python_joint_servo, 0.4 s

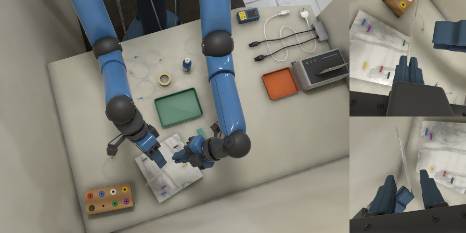R joints -15 43 87 9 -88 -113, 737 -5 230, 60 32 -73, -52 -54 -66, 40. L joints 0 58 50 46 -98 -37, 738 61 199, 8 -72 -69, -76 -50 43, 5. Torso joints 591. Base. Camera 749 57 1042, -17 1 -98, 10 100 -1
right.servo_j([-0.260, 0.754, 1.523, 0.158, -1.541, -1.977])
right.gripper.move(0.040)
left.servo_j([0.008, 1.007, 0.874, 0.811, -1.713, -0.644])
left.gripper.move(0.005)
torso.move(0.591)
base.move(0.000, 0.000, 0.000)

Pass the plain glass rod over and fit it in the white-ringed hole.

right.servo_j([-0.265, 0.756, 1.509, 0.155, -1.525, -1.975])
left.servo_j([0.008, 1.010, 0.870, 0.810, -1.712, -0.647])
left.gripper.move(0.000)
base.move(0.000, 0.000, -0.001)
